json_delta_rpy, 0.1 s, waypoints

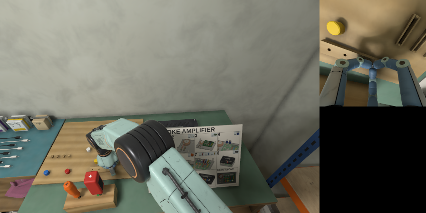R 442 440 18, 0 -1 -100, -7 -100 1, 5, tips 0 -11 132, 9 5 132, -9 5 132. Base. Camera 55 209 762, 75 -1 -66, -2 -100 0

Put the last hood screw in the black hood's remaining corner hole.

{"arm": {"position": {"x": 0.1, "y": 0.0, "z": 0.1}, "rotation": {"roll": -0.2, "pitch": 0.3, "yaw": -0.4}, "grip": 0.00, "thumb": {"thumb_x": 0.0, "thumb_y": 1.3, "thumb_z": -1.0}, "index": {"index_x": -2.4, "index_y": -1.1, "index_z": -1.7}, "middle": {"middle_x": 2.0, "middle_y": -0.9, "middle_z": -1.5}}, "base": {"forward": 0.0, "left": 0.2, "turn_left": 0.0}}
